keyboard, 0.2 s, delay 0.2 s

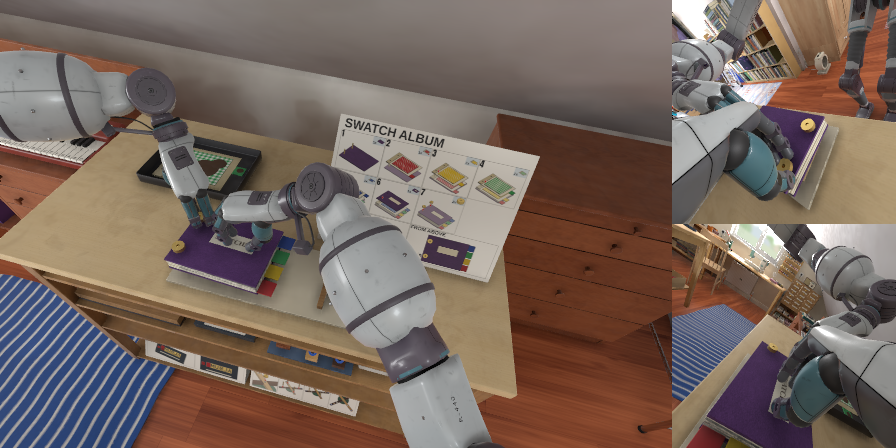R -159 573 416, -27 96 7, -93 -28 24, 26, tips 22 35 153, 30 81 154, 6 81 154. L -266 579 489, 1 100 1, -61 0 79, 17, tips 22 -40 153, 33 -77 154, 8 -77 153. Base. Camera 672, 6 77 64, 100 -7 0

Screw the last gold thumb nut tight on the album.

R> z4 L> e8 x14 thumb 1 8 3 index 0 -3 1 middle 0 -3 1
